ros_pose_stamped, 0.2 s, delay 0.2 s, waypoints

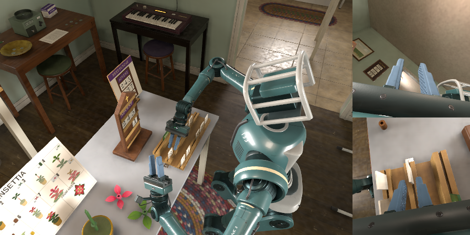R 438 -30 835, 11 56 -82, 98 -20 0, 20. L 431 222 1086, 24 -58 78, -82 30 48, 30. Base. Camera 212 730 1893, 18 -66 -73, -97 -26 0
right_pose: {position: {x: 0.4376, y: -0.0296, z: 0.8355}, orientation: {x: -0.738, y: -0.605, z: -0.231, w: 0.188}}
right_gripper: {position: 0.0197}
left_pose: {position: {x: 0.4308, y: 0.2224, z: 1.0857}, orientation: {x: 0.328, y: -0.050, z: 0.492, w: 0.805}}
left_gripper: {position: 0.0300}
base: {forward: 0.0000, left: 0.0000, turn_left: 0.000}

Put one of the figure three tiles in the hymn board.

right_pose: {position: {x: 0.4371, y: -0.0293, z: 0.8346}, orientation: {x: -0.735, y: -0.607, z: -0.233, w: 0.193}}
right_gripper: {position: 0.0000}
left_pose: {position: {x: 0.4312, y: 0.2216, z: 1.0865}, orientation: {x: 0.328, y: -0.050, z: 0.492, w: 0.805}}
base: {forward: -0.0002, left: -0.0003, turn_left: 0.000}
